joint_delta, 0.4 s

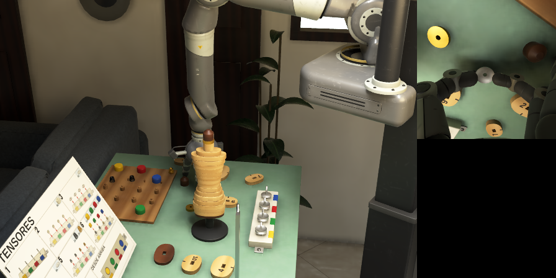R joints -33 73 -15 105 76 17 -19, 481 143 18, 0 1 -100, 80 -60 -1, 22, tips 0 -26 157, 30 111 168, 0 19 159, -30 111 168. Torso joints 972. Base. Camera -520 1336 981, 56 -69 -45, -78 -63 -1

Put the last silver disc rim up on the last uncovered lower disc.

R532421531586511461412485t500503499i500489507m500496498r500488507 B500500500
